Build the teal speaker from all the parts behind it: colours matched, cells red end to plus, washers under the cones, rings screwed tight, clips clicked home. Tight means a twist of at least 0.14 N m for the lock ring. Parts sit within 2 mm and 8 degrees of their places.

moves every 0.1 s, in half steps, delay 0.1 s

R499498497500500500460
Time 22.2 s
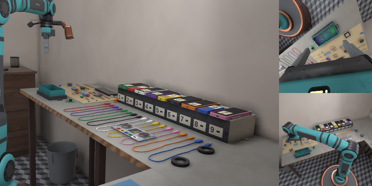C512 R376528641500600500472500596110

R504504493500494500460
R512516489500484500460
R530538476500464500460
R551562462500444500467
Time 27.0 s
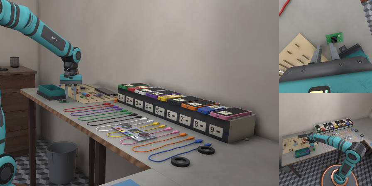C512 R416587615499600500402499478028

R497460498
R498462496
R499476497500500500500
hold
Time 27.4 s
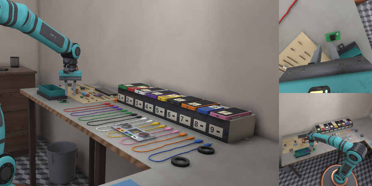C512 R416581615500600501402500478028

hold
hold
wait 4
R496486495
R491478492
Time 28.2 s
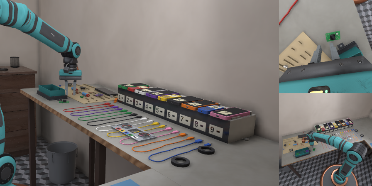C512 R416581615500600501402500478028

R474478481500502500500
R460490474500504500500
R461506475
R475516484
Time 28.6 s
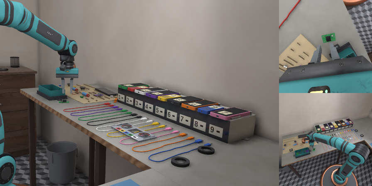C512 R411578612500600501402500479028

R489518491
hold
hold
hold
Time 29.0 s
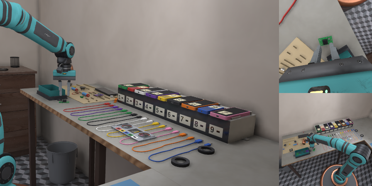C512 R409581610500600501402500480028

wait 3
R498510499500502500500
R498524499
R498534499
R498534499
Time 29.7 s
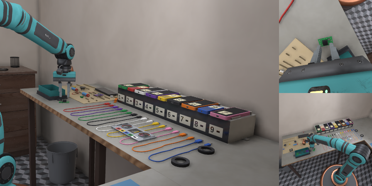C512 R409583610500600500402500480028

R498524499
R498512499
R499504497
hold
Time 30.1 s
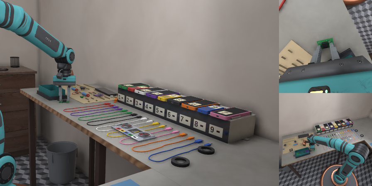C512 R409588610500600500402500480028

R499498497500500500485
hold
hold
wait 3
R498484499
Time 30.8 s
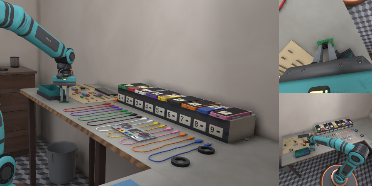C512 R409588610500600500402500480018

R498466499
R497434501
R493412507500498500500
R474410529500490500500
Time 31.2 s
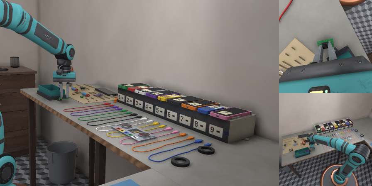C512 R409581611500600500402500480018

R452426555500482500500
R432456582500476500500
R418482600500472500500
R410496609500468500500
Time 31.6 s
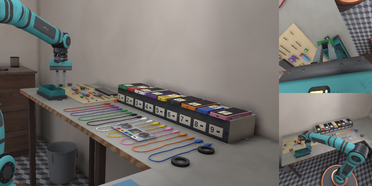C512 R400569621500600500405500470018

R406502611502468501500
R406500611502468501500
R409502608502468501500
R419502595502470501500
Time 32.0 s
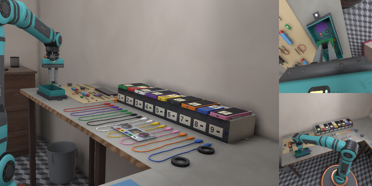C512 R384570641501600500413501451018

R434506579501476503500
R457514551501484503500
R474522529
R489518510
